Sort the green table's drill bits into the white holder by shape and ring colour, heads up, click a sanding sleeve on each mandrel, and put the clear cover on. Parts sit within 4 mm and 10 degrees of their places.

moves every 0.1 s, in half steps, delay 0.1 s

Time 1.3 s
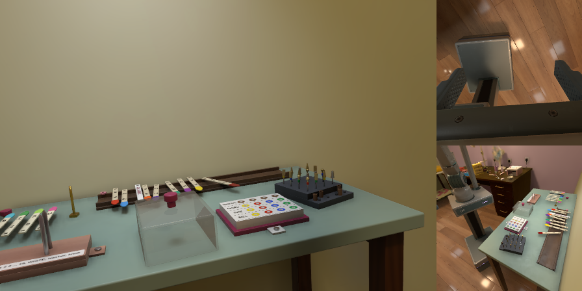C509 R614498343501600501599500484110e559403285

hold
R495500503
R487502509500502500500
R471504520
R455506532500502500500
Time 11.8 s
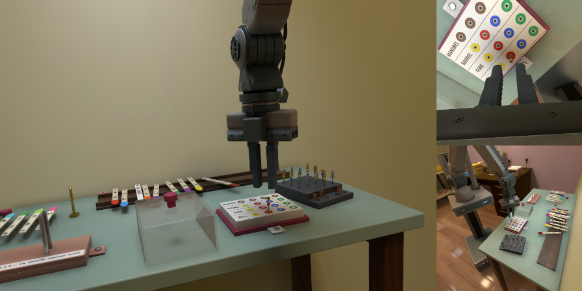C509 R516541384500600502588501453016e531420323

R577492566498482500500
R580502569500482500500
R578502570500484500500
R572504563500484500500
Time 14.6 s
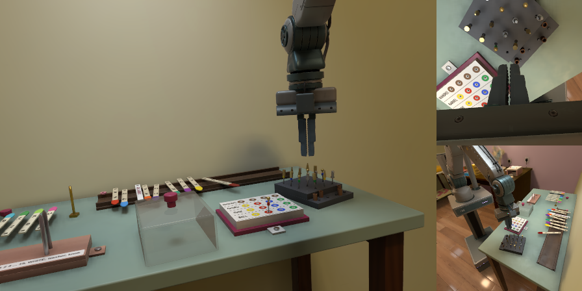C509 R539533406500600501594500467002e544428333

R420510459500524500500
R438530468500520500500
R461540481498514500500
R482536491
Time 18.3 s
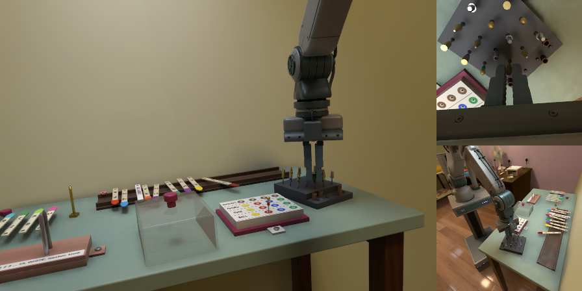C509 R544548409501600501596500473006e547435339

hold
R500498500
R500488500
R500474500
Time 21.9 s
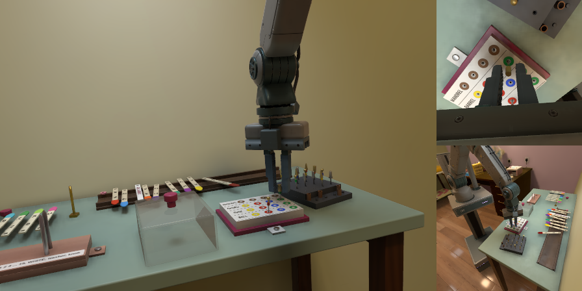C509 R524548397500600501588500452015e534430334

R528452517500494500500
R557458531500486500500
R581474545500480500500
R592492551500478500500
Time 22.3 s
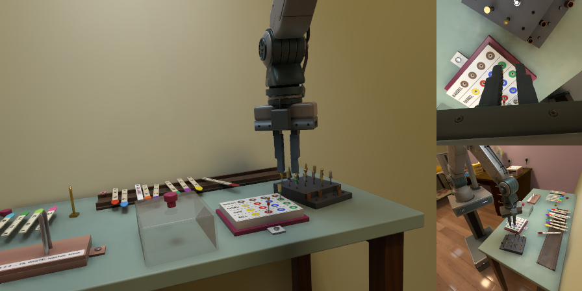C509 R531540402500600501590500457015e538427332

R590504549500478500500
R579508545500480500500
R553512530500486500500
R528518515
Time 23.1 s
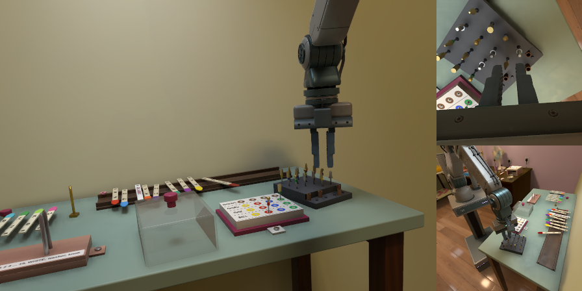C509 R551542413500600501596500472015e550435339

hold
R498506498
R496514499
R496526499
R498532500
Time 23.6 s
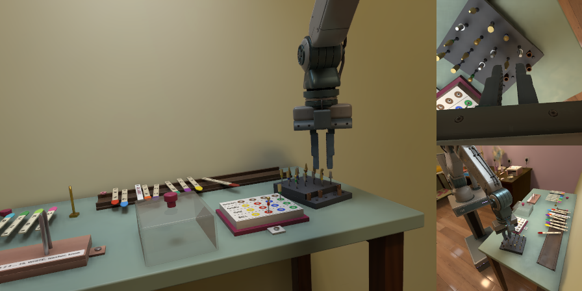C509 R550543413500600501596500472015e550436339

R500528500
R500518500
R500510500
hold
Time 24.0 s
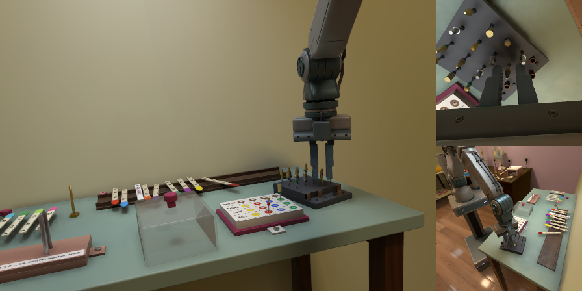C509 R550549413501600501596500472015e550438341

hold
R500498498500500500484
hold
R500500500
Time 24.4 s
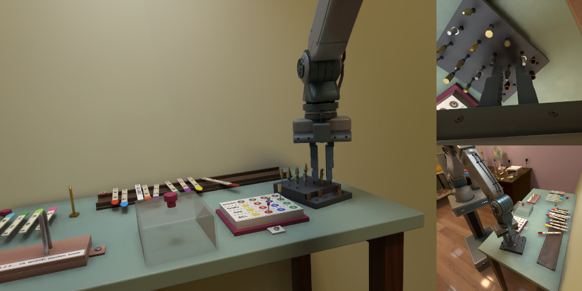C509 R550549412501600501596500472006e550439342

hold
R502498500
R502490500
R500476500
R500450500
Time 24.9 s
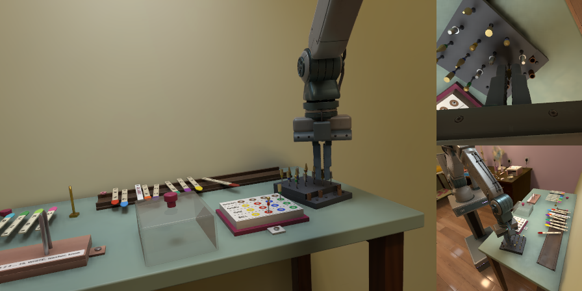C509 R550548412500600501596500472005e550438341

R495432497
R472432483500504500500
R442450465498510500500
R417472454500514500500
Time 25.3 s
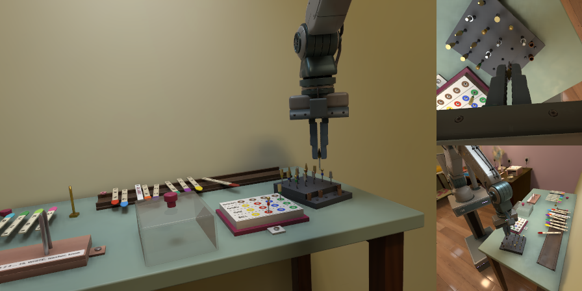C509 R547536410500600501596500471005e549432336

R408488447500514500500
R407498444500514500500
R407500444498514500500
R407502444498514500500
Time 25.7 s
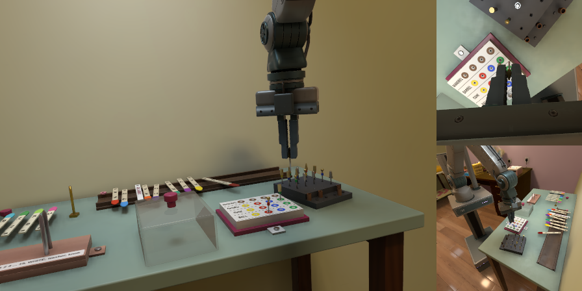C509 R528533399500600501592500461005e539424329

R410506447500514500500
R423522454500512500500
R442536465500510500500
R469540480
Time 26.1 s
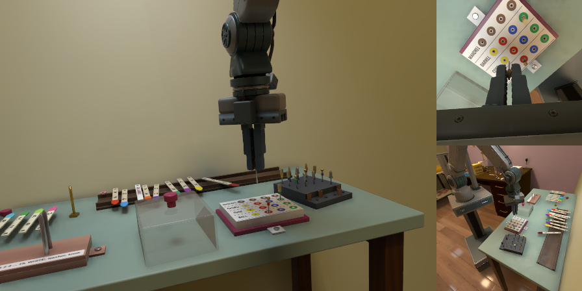C509 R511536389501600501588500453005e530421324

R488530492
R500516500
hold
hold
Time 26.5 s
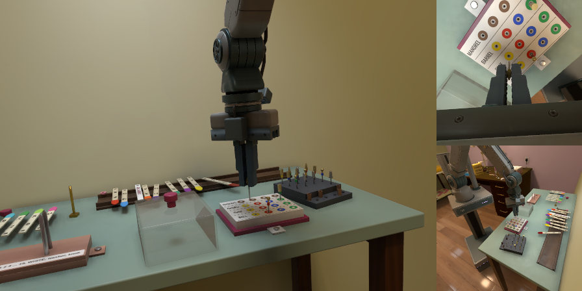C509 R508542388501600501587500451005e527423326

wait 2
R500506500
R500514500
R500522500
R500524500
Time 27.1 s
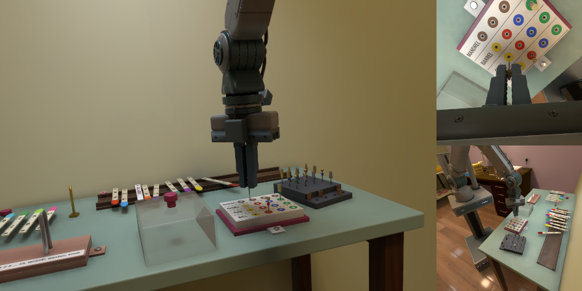C509 R508543388500600501587500451005e527424326

R500522498
R500518498
R500520500
R500522500
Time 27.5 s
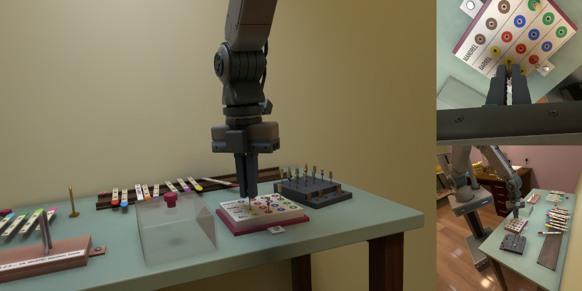C509 R508547387501600501587500451005e526426328

R500516500
hold
hold
R500500500500500500510
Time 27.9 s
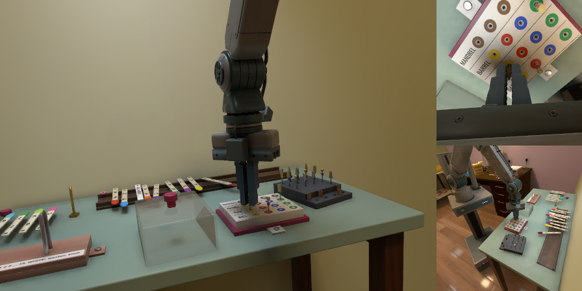C509 R508550388501600501587500451005e525428330

hold
hold
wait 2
R500494500
R500484500
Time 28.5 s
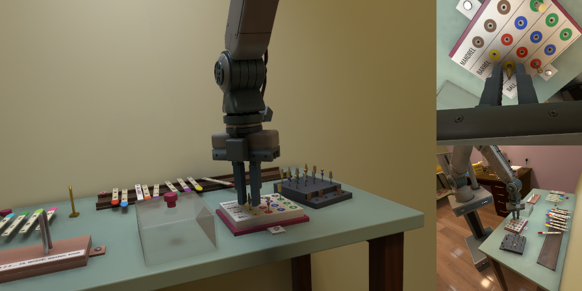C509 R508551388501600501587500451015e525428330

R500468500
R507456503
R530454518500496500500
R560458535500492500500
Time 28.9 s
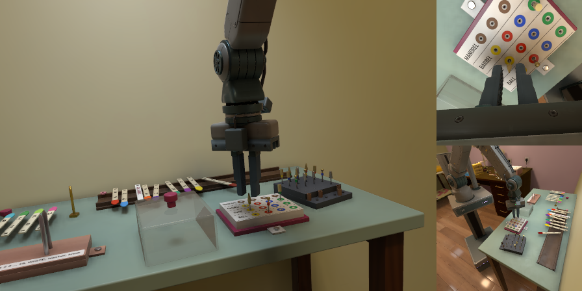C509 R508545388501600501587500451015e526425327

R583474548500490500500e556504515
R595490554500488502500e560514524
R599500557500488502500e557524531
R599502557500488500500
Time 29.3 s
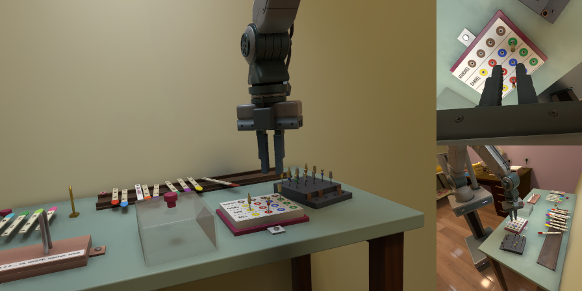C509 R523539396500600501590500457015e536425329

R598500558500488500500
R597502556500488500500
R590504553500488500500
R579506545500490500500
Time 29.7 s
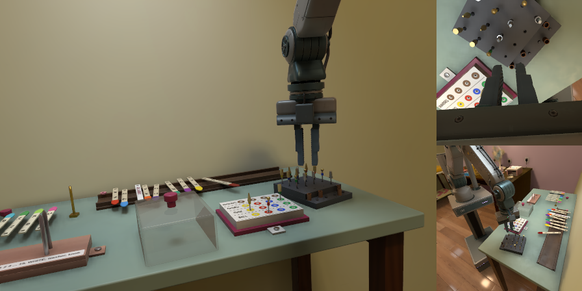C509 R543539408500600501594500465015e547431336

R553512530500494500500
R528518517
R507514507502498498500
hold
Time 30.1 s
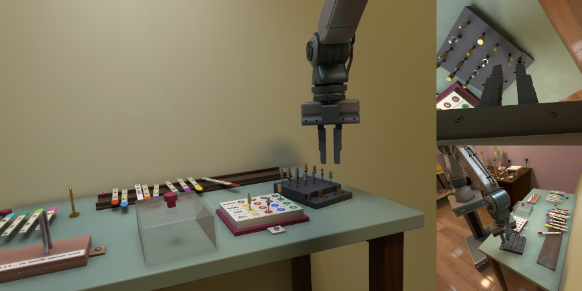C509 R555542415500600500595501470015e553437340

hold
hold
R500514498
R500528498
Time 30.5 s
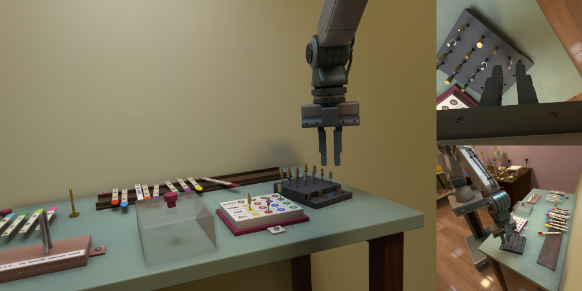C509 R555542415501600501596500471015e553437340

R500536498
R500532500
R500520500
hold
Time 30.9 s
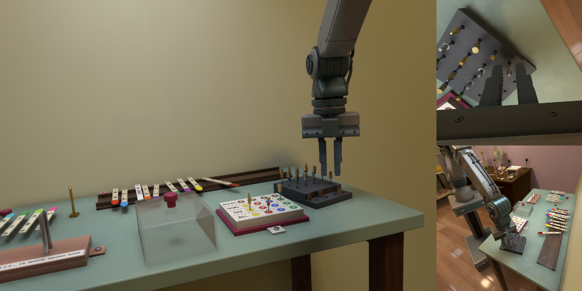C509 R555548415501600501596500471015e553440342

hold
R502498500500500502485
hold
R500500500
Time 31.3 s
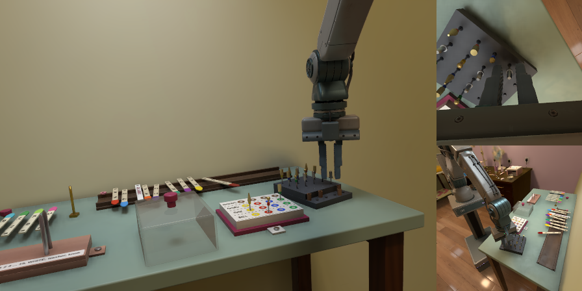C509 R555549415500600501596500471007e553441343

hold
R500498500
R500488500
R500474500
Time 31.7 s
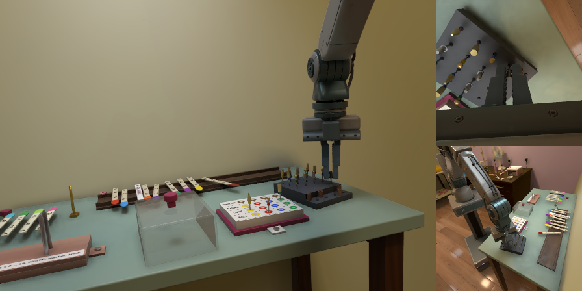C509 R555549415500600501596500471007e553441343

R500450500
R496432499
R465434489500504498500
R430450478500510498500
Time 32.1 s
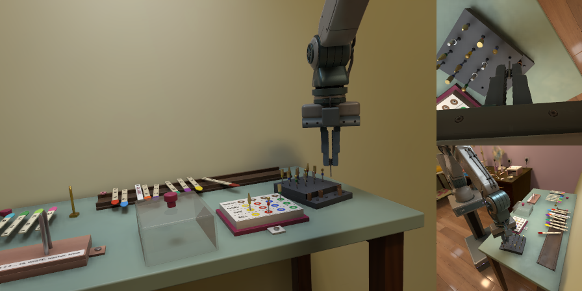C509 R555540415500600501596501471007e553436339

R402472471498512500500
R393490467498512500500
R391500465500512500500
R387500466500514500500
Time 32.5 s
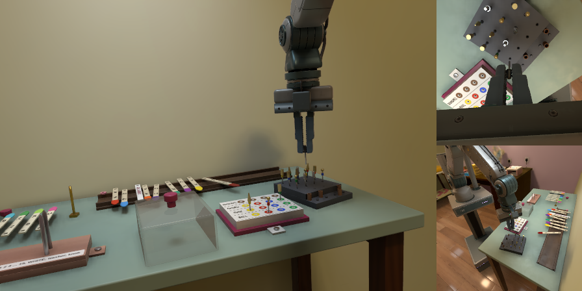C509 R538533410500600501593500464007e544430334

R387500466500514500500
R391504467500512500500
R406520470500510500500
R426534476500508500500
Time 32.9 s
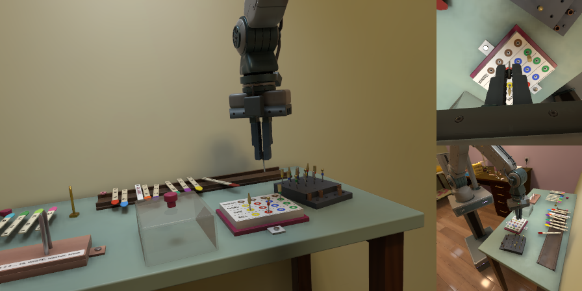C509 R515534403501600501589500455007e532427331

R459540488500506502500
R485534495
R500520498
hold
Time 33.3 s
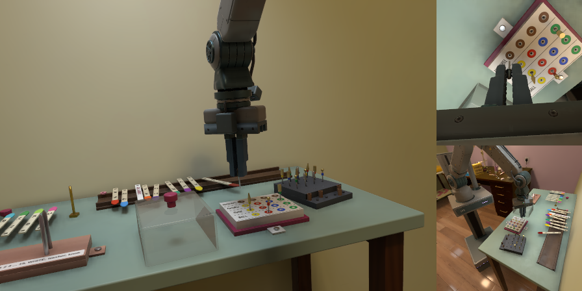C509 R505541400500600501587501451007e526430332

hold
hold
R500506500
R500514498
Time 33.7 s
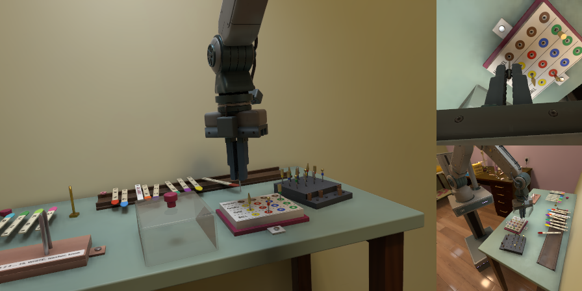C509 R505542399500600501587501451007e526430332

R500520498
R500522498
R500522498
R500520500
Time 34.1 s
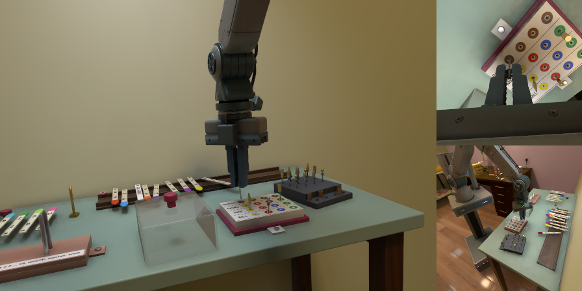C509 R505546399500600501587501451007e525431334

R500520500
R502522500
R500516500
hold
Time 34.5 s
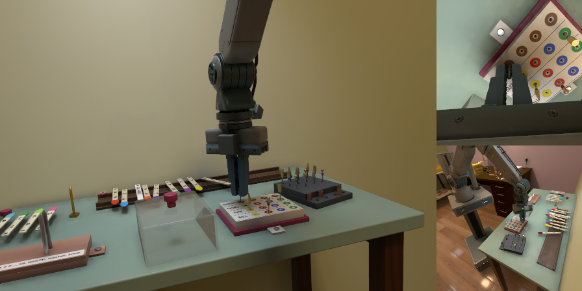C509 R505550399500600501587501451007e525434335

R500500498
hold
R500500498500500498510
R500500498500500498509
hold
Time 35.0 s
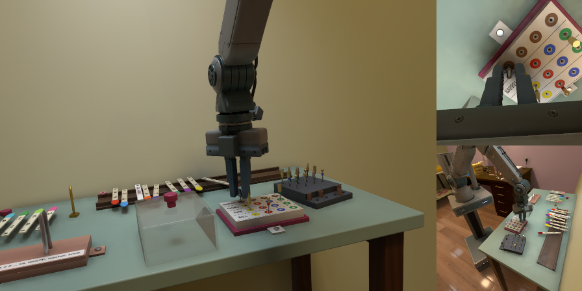C509 R505550399501600501587500451017e524434336

hold
hold
R500494500
R500484500
R500468500
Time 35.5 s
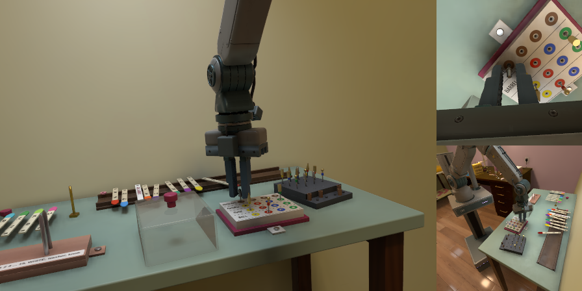C509 R505550399501600501587500451016e524434335

R507456503
R536452515498492500500
R569458529498486500500
R596476540500482502500
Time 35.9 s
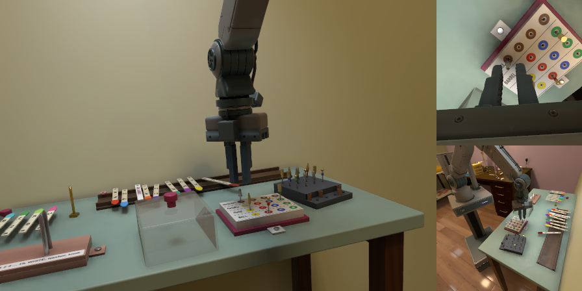C509 R507542400501600501588500453016e527430333

R605490544500480502500
R603502542500480500500
R591508536500482500500
R562514524500488500500
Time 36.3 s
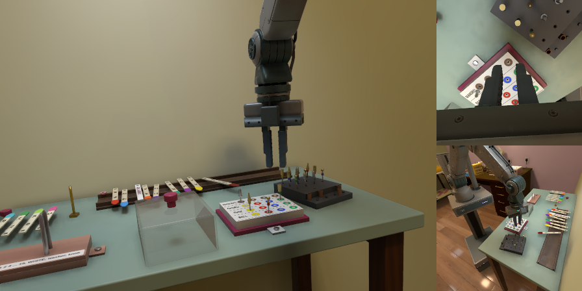C509 R527539409500600501594500465016e538432336

R535516513500494500500
R513514505
hold
hold
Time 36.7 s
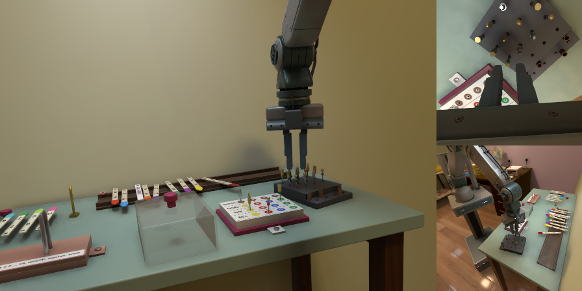C509 R536542412500600501596500471016e543435339

hold
R500514500
R502528500
R502536500
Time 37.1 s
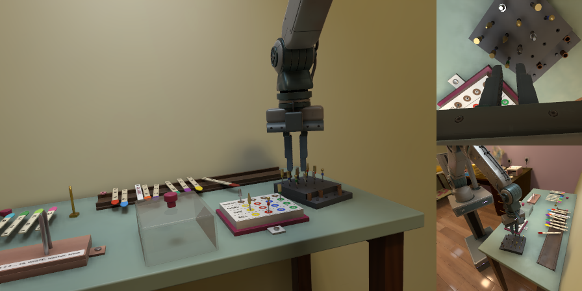C509 R536544412500600501596500471016e543435339

R500532500
R500520500
hold
R500500500
